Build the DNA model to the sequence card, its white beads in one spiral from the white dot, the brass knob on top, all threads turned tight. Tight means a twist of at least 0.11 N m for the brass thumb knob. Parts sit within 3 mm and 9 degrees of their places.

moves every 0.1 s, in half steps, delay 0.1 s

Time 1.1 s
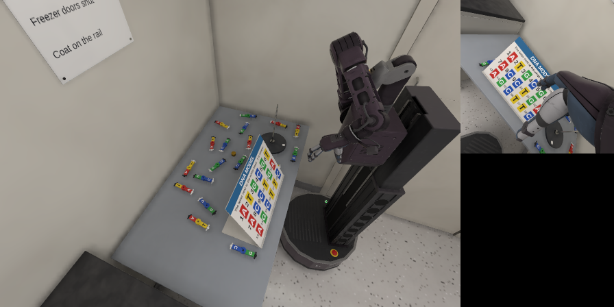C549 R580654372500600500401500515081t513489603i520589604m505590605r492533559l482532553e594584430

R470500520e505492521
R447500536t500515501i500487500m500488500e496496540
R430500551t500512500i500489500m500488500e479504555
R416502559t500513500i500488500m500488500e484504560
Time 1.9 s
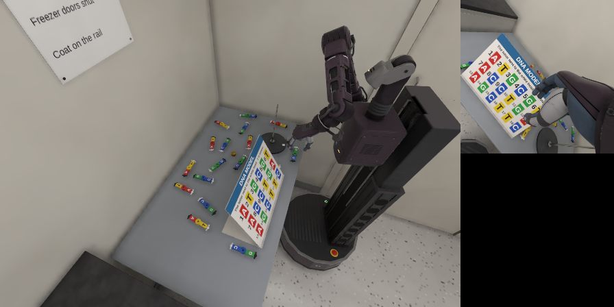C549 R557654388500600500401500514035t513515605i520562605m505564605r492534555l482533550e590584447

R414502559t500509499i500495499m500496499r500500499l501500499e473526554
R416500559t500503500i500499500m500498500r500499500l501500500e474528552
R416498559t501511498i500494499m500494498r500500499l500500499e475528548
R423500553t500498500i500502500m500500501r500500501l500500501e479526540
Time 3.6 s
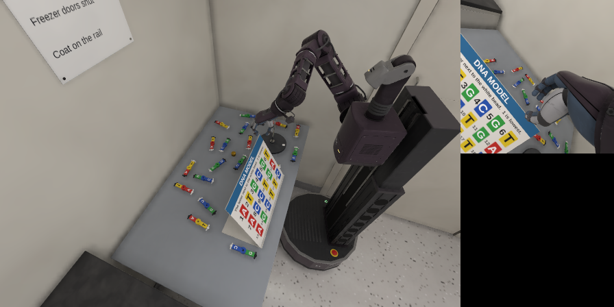C549 R527654409500600500401500514030t513518604i520561605m505561605r492534556l482533550e581594465

hold
hold
R501490498e500492500
R501476498e500478500
R501460498e500462500
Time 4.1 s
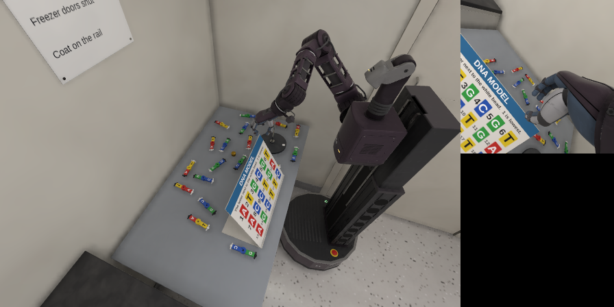C549 R527653409500600500401500514030t513518604i520561605m505561605r492534556l482533550e581593464

R501448498e500454500
R501442498e502450501
R501448498e502452500
R501454498e500454500
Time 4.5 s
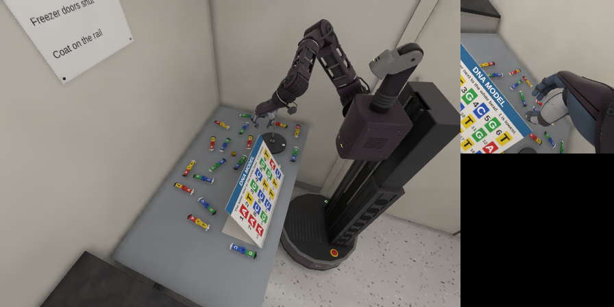C549 R527643409500600500401500514030t513518604i520561605m505561605r492534556l482533550e581585465

R501456498e500456500
R501456498e500456500
R501456498e500456500
R501456498e500456500
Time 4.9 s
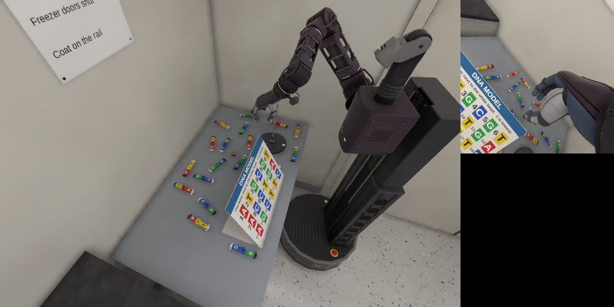C549 R527634409500600500401500515030t513518604i520561605m505561605r492534556l482533550e581576465

R500456498e500456500
R500460498e498456499
R501472498e496462499
Re496478499
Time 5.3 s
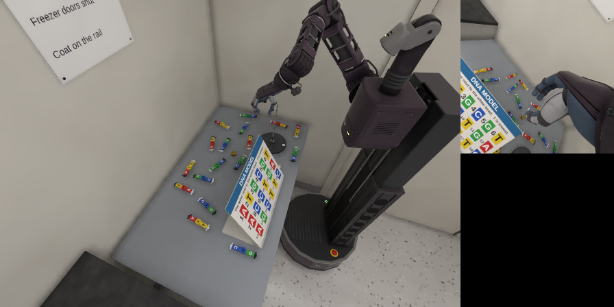C549 R527626409500600500401500515030t513518604i520561605m505561605r492534556l482533550e581567465

R501498498
hold
hold
hold
hold
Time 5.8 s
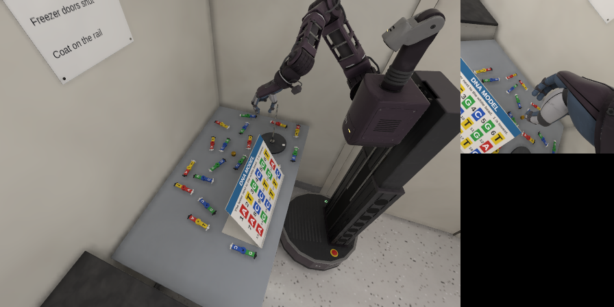C549 R527625409500600500401500514030t513518604i520561605m505561605r492534556l482533550e581564464

B504503504
B511509510
B518515517
B525521523
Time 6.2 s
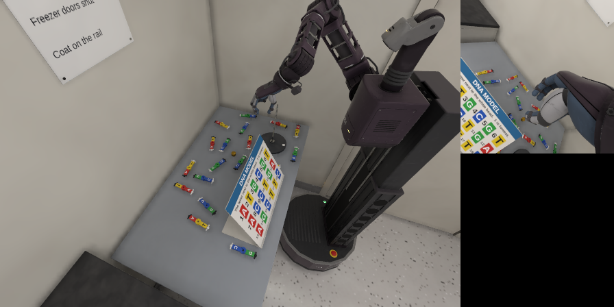C549 R525625406499600500401499513030t513518604i520561605m505561605r492534556l482533550e578564462

B531526529
B537531535
B542536540
B545539543
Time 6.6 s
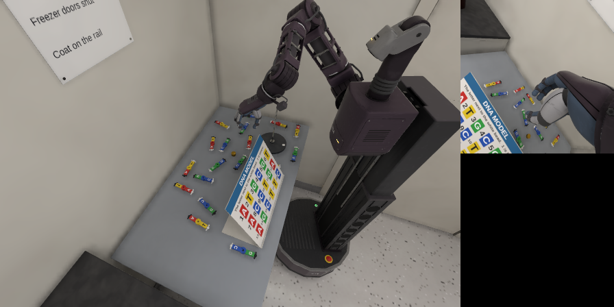C549 R509625384500600500400500503030t513518604i520561605m505561605r492534556l482533550e558564447

B549543546
B551545549
B552546550
B553546551
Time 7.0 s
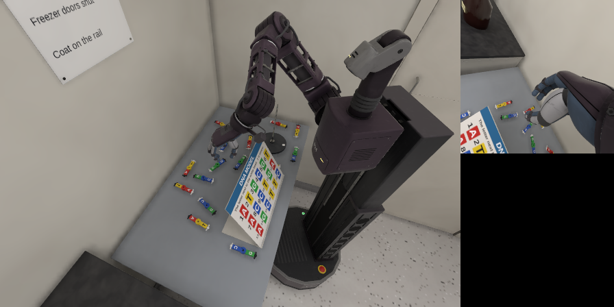C549 R489625350500600500401500489030t513518604i520561605m505561605r492534556l482533550e531564421

B552545550
B551545549
B548542546
B545539542
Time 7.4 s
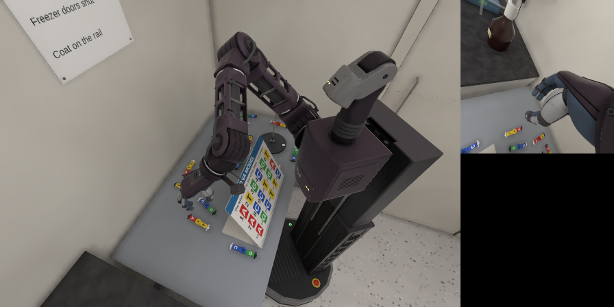C549 R473625306500600500404500473030t513518604i520561605m505561605r492534556l482533550e500564379

R506498501500500500500 B540535538
B535530534
B530525529
B524520523
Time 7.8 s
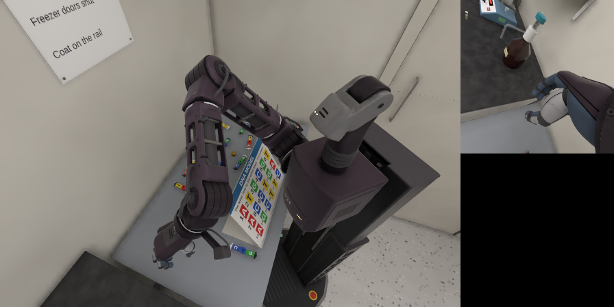C549 R467625280500600500407500464030t513518604i520561605m505561605r492534556l482533550e488564358

B516514515
B510508509
hold
hold
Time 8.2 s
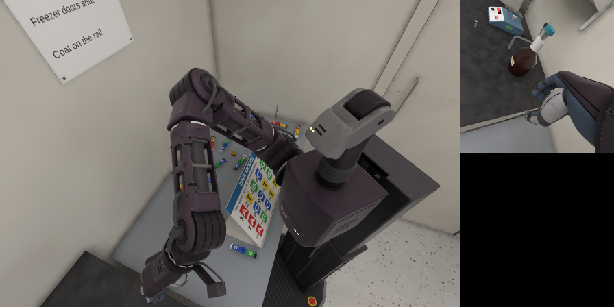C549 R465625269500600500408500460030t513518604i520561605m505561605r492534556l482533550e482564345

hold
hold
hold
hold
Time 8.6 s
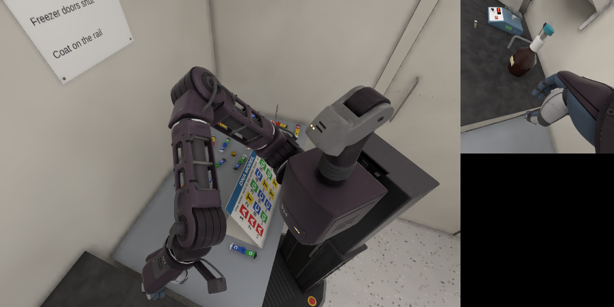C549 R465625270500600500408500460030t513518604i520561605m505561605r492534556l482533550e482564345

hold
hold
R494512513500508500500
R481528527500518500500
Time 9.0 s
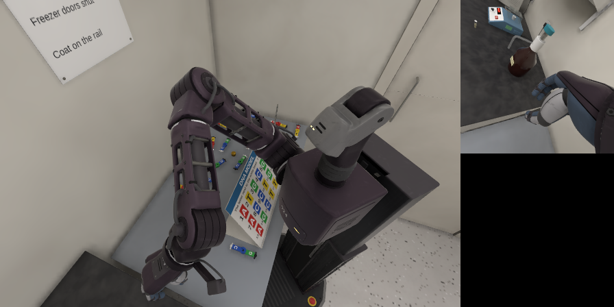C549 R465625270500600500408500460030t513518604i520561605m505561605r492534556l482533550e482564345

R468546547500530500500
R461556557500536500500
R457560562500540500500
R457560562502540501500e484514510
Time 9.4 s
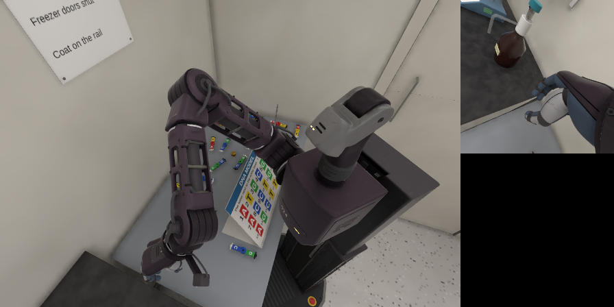C549 R458635279500600499402500480030t513518604i520561605m505561605r492534556l482533550e479566348

R457562564502542501500e485516508
R457562564502542501500e481520507
R457560562502542501500
R457562562500540500500
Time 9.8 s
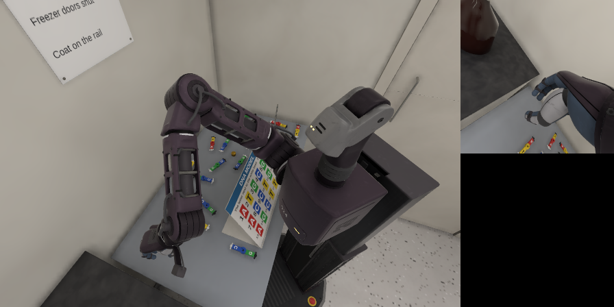C549 R449647292501600500400501509030t513518604i520561605m505561605r492534556l482533550e476570350

R457562562499540502500
R457560562501540503500
R457560562502542501500e475534507
R457560562502540501500e477536507
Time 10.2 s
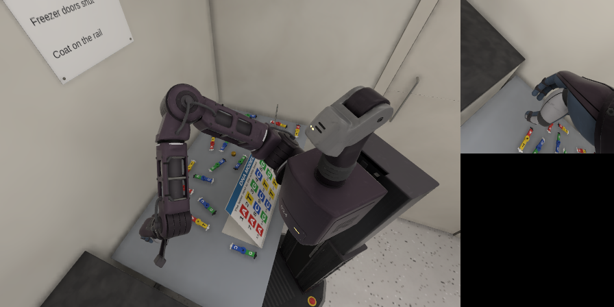C549 R440660305500600500407500536030t513518604i520561605m505561605r492534556l482533550e470577352

R459562565500540500500e476540509
R459560563499540502500
R457560564499542502500
R459560563502540501500
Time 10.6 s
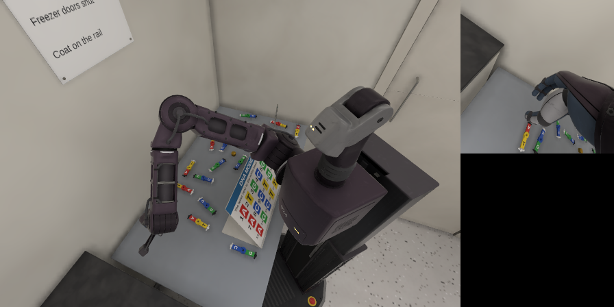C549 R431672318500600499421501561030t513518604i520561605m505561605r492534556l482533550e465584354

R463560564502540501500
R469558566502540501500e479556527
R478554569499540502500e482556532
R483556574499540502500e485556539
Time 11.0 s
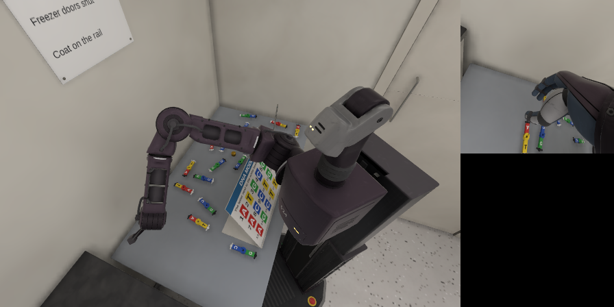C549 R424684331501600500441500580030t513518604i520561605m505561605r492534556l482533550e460595358

R492554577500540500500e490550539
R499552577502540501500e494548540
R508550580502540501500
R514548582502540501500
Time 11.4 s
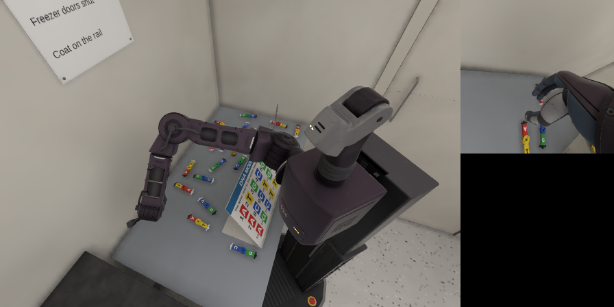C549 R422695347500600500465500594030t513518604i520561605m505561605r492534556l482533550e458605365

R521548586500542500500
R525546588499542502500
R527546586499540502500
R529546589500540500500
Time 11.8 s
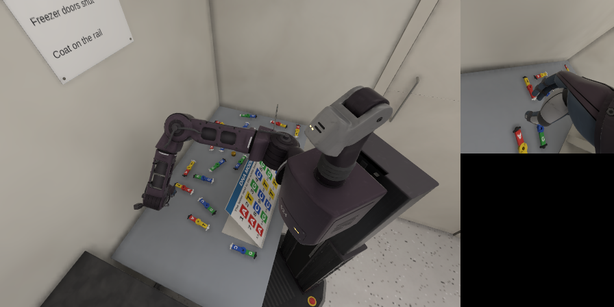C549 R426705364500600500493500600030t513518604i520561605m505561605r492534556l482533550e459613374

R529546589500540500500
R527546588502540501500
R527548586502540501500
R527554586500540500500e527558553
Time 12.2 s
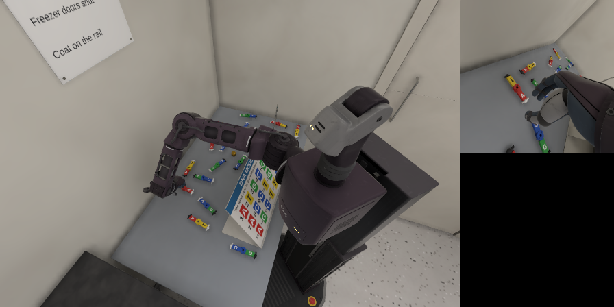C549 R431715382500600500521500598030t513518604i520561605m505561605r492534556l482533550e462620384

R526564584500538500500e529568547
R524572577500534500500e521572526
R515570547500522500500e512566502
R507560517
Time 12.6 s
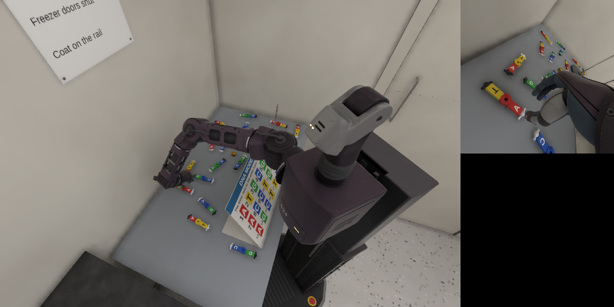C549 R435728398501600500545500589030t513518604i520561605m505561605r492534556l482533550e466632392

R504538499
hold
hold
hold
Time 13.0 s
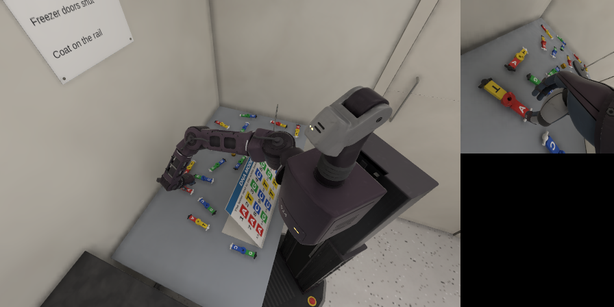C549 R436735399501600500546500589030t513518604i520561605m505561605r492534556l482533550e467640390

hold
hold
R500498500
hold
R501498498
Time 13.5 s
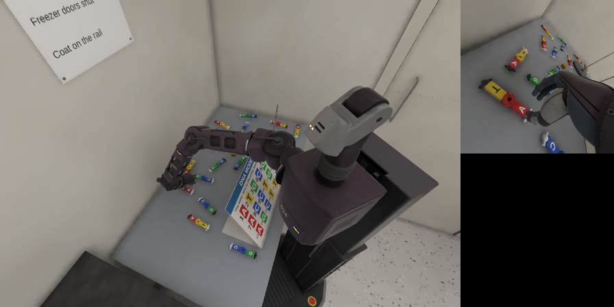C549 R436735399500600500546500589030t513518604i520561605m505561605r492534556l482533550e467640390

hold
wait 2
R499518502501502503500
R496540505
R497550503
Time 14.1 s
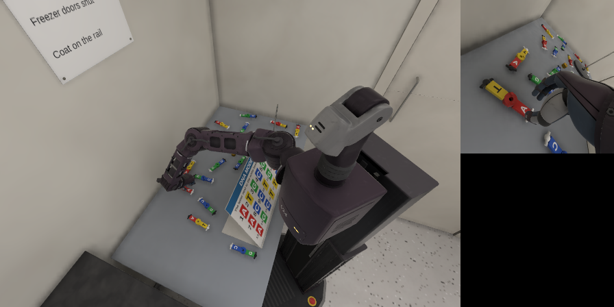C549 R435737400500600500547500588030t513518604i520561605m505561605r492534556l482533550e467641389

R500544500500500500500
R503532499
R503524499
hold
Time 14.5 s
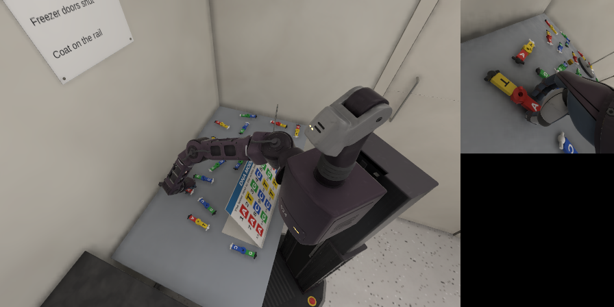C549 R435745400500600500547500588030t512518604i520561605m505560605r492534556l482533550e467650383

R503508499
hold
hold
Rt500504500i500496500m500496500
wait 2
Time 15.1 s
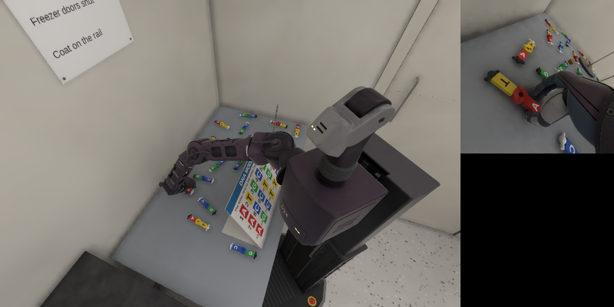C549 R435746400499600500547500588030t512518604i520560605m505560605r492534556l482533550e467651383

Rt500505500i500496500m500496500
Ri500496500m500496500
Rt501500500i500496500m500496500
Ri500495500m500496500
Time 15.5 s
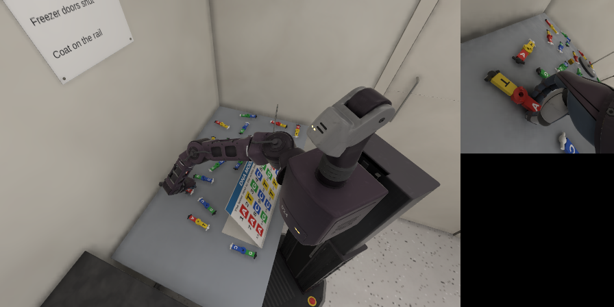C549 R435745400499600500547500588025t512518605i520558605m505554605r492534556l482533550e467651383

Ri500495500m500496500
Ri500495500m500496500
Ri500495500m500496500
Ri500494500m500496500
Rt500501500i500494500m500496500
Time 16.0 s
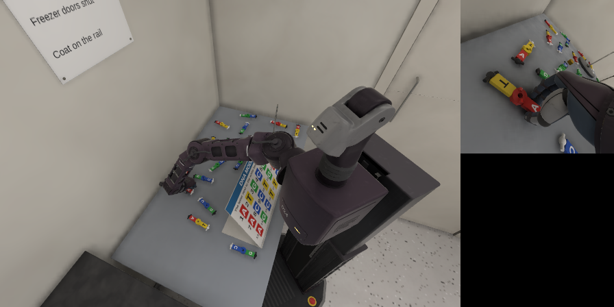C549 R435745401500600501547500588022t513517604i520555606m505548605r492534556l482533550e467651383

Ri500493499m500495500
Ri499492499m500501500
Ri499492499
Ri499493500
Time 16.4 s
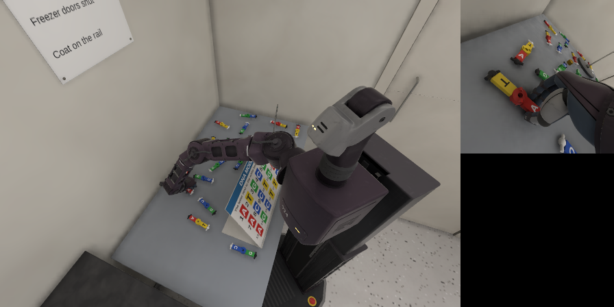C549 R435745401500600501547499588019t513517605i521551606m505545606r492534556l482533550e467651383

Ri500493499
Rt500507499i499496498m500497499r500500499
Rt501515497i498493496m500493497r500500498l500500498
Rt502521495i497490496m499490496r500500497
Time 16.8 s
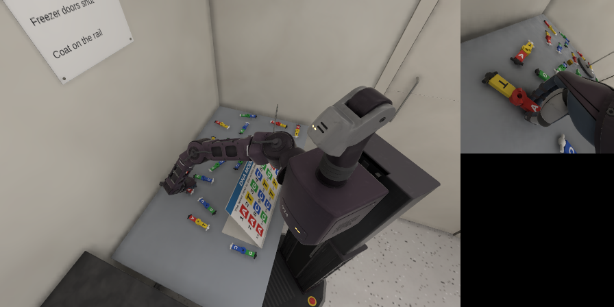C549 R435745401500600501547499588017t512517604i521547606m505548605r492534556l482533550e467651383

Rt502521495i498489496l501500498
R500506494m499490495r500500498l501500498
R500494494m500490495r500500498
R497470495t501520494r500500498l500500498
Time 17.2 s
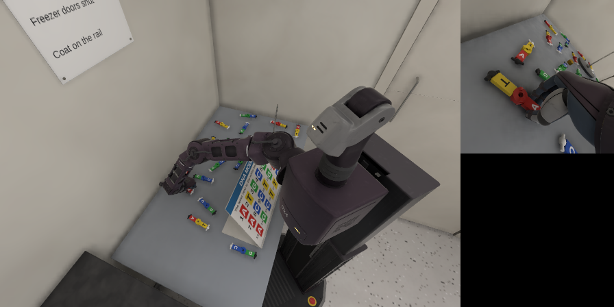C549 R435745401500600501547499588014t513520605i521547606m504547605r492534553l483533548e467650383

R499440497500494500500
R503416499500484500500r500500498l500500498
R504414499500472500500
R504432499500464500500
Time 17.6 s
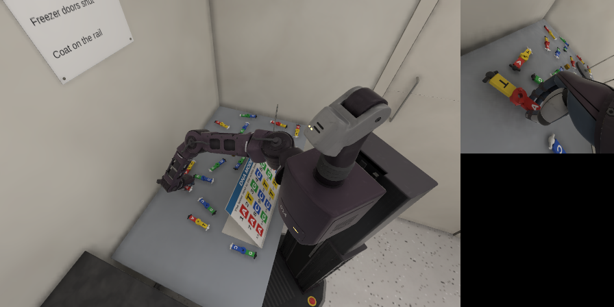C549 R434736400500600500542500591014t512520605i521546606m505547605r492534551l482533546e467641390

R501450496501460498500t502520494r500501498l500501498
R498458493501460498500
R493458487500460500500
R492454479500460500500
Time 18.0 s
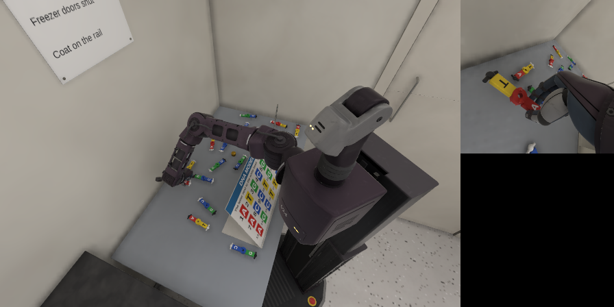C549 R434724400500600500517500598014t512520605i521546606m505547605r492534549l482534544e470631398

R486444466500458500500i497490496r500501499l500501499
R477436455500460500500
R470430442500460500500
R463424432500462500500
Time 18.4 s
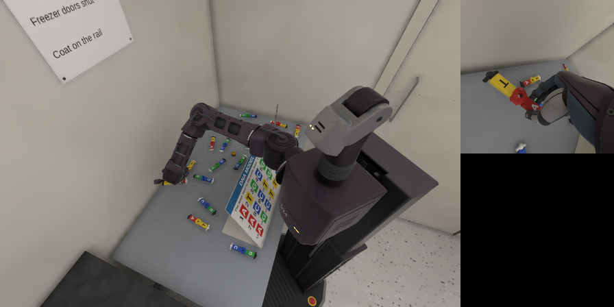C549 R431714394500600500489500599014t512520605i521546606m505547605r492535548l482535543e473625403

R461422425500464500500e486458479
R460420422500466500500e479446468
R460420420500468500500e475444459
R460422420500470500500e479452460
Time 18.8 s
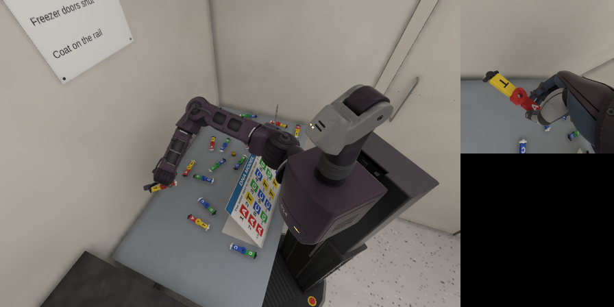C549 R423698380500600500464500593014t512520605i520546606m505547605r492535548l482535543e470617399

R460422422500470500500e483454461
R460420422500470500500e487456462
R460420420500468500500e487460460
R460422420500468500500e489464461
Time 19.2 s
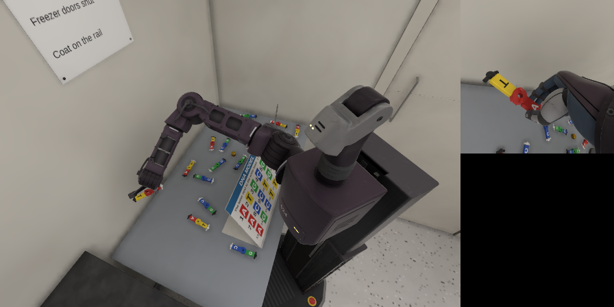C549 R415682364500600500445500584014t512520605i520546606m505547605r492535548l482535543e466607391

R460420422500468500500t503520494m499489494r499501499e490466459
R460420422500468500500e491466455
R464428428498472499500e492470458
R471440440497478501500
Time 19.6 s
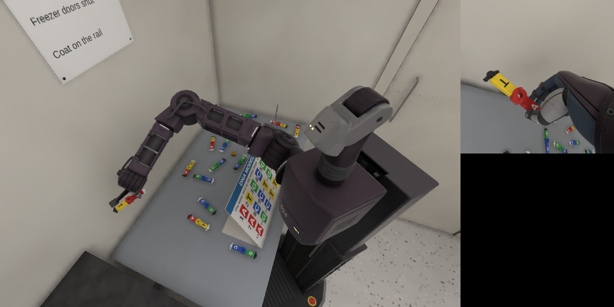C549 R406667349500600501428500569014t513520605i520546606m505546605r491536547l482535543e464600382

R481460460499484502500
R493480481
hold
hold
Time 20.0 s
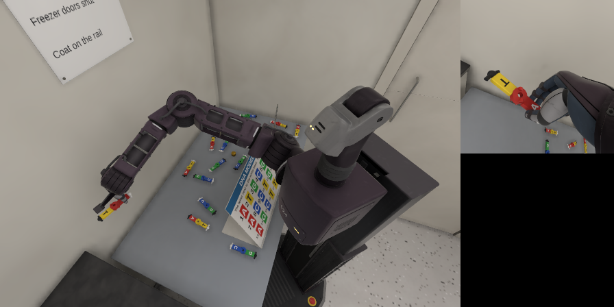C549 R402658340500600500420500560014t513520605i520546606m505546605r491536547l482535543e463597376

Rt501521494
hold
hold
hold
